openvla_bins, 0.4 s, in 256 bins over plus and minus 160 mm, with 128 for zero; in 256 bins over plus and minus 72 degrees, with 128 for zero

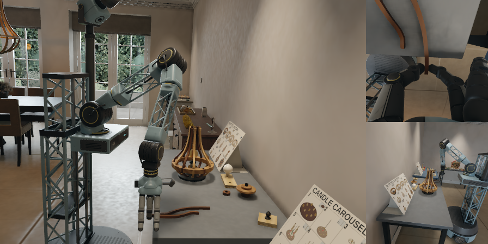R -142 390 1224, -5 98 20, 8 21 -98, 6, tips 0 -17 176, 30 114 166, 0 12 178, -30 115 165. Base. Camera 674, 5 -98 -20

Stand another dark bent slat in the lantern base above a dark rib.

156 64 117 128 128 128 0 128 128 128 128 127 129 128 128 128 128 127 128 128 128 128
